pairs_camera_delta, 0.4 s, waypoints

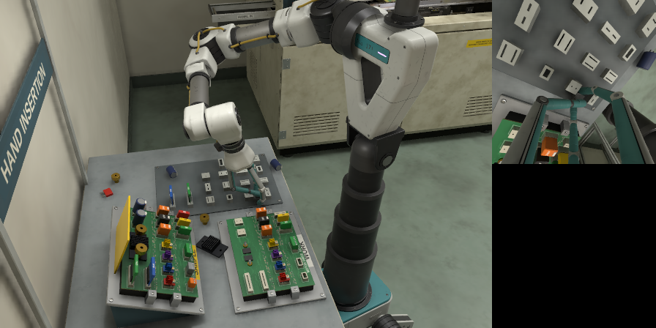R 24 100 1307, 27 72 64, 93 -36 2, 26, tips 0 21 186, 16 9 200, -16 8 200. Base. Camera 892, -1 -79 -61

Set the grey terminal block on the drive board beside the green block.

position x=-1 y=-7 z=-6 grip=-15 thumb thumb_x=+0 thumb_y=+0 thumb_z=+0 index index_x=-12 index_y=-2 index_z=-3 middle middle_x=+13 middle_y=-1 middle_z=-3 | base forward=+0 left=+0 turn_left=+0.0
